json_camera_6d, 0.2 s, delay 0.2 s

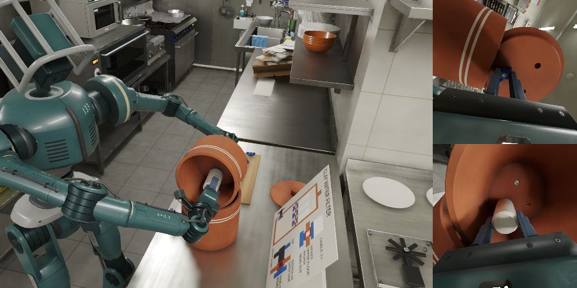R -18 140 1137, 20 -45 87, 45 -75 -49, 49. L 9 85 1245, -21 44 -87, 25 -84 -49, 19. Base. Camera 919, 4 -86 -51
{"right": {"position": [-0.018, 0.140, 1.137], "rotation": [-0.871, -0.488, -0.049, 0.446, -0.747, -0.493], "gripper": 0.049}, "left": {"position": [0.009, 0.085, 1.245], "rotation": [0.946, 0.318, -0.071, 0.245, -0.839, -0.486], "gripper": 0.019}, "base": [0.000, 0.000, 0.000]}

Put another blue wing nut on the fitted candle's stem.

{"right": {"position": [-0.018, 0.140, 1.137], "rotation": [-0.872, -0.487, -0.048, 0.444, -0.748, -0.493], "gripper": 0.064}, "left": {"position": [0.009, 0.084, 1.247], "rotation": [0.944, 0.321, -0.070, 0.249, -0.837, -0.487], "gripper": 0.000}, "base": [0.000, 0.000, 0.000]}
